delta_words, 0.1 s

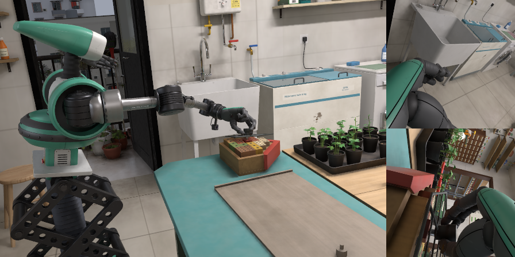R 179 420 1341, 24 41 -88, 97 -16 19, 18, tips 13 28 124, 24 60 126, 5 63 125, -10 43 56, -22 42 51. L -430 149 1826, 89 45 -11, -9 -7 -99, 96, tips 15 12 123, 21 -106 124, 4 -106 125, -13 -107 122, -28 -104 102. Base. Camera 1324, -2 28 96, 100 8 0

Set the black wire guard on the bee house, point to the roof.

R down 3 tipaway 0 open 2t502498500i500501500m500500500r500500500l500500500 L right 1 B500500500
